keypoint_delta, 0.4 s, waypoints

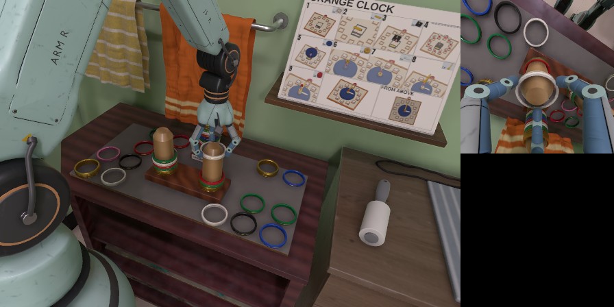R -7 477 630, 0 100 0, -92 0 39, 68, tips 0 -43 146, 36 21 146, -36 21 146. Base. Camera 1411, 5 62 79, 100 -8 0

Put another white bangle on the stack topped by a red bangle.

R500571500488499507514499495t500508498i490494498m511494498 B501500500
